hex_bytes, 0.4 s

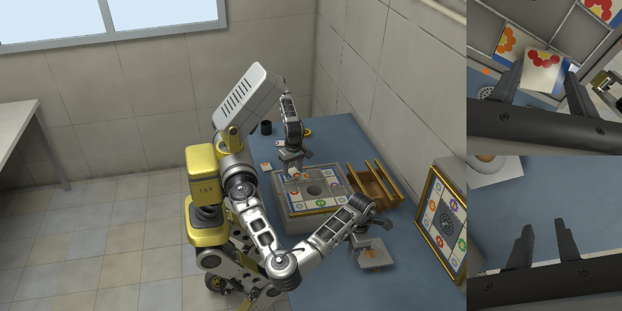R 300 999 765, 0 100 0, 12 0 -99, 28. L 170 1041 1222, 0 100 0, -90 0 -43, 55. Base. Camera 1161, -5 61 79, 100 8 0

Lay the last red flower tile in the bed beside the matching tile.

800800800800800800BE49B094B8198017EDB6F96D800800800
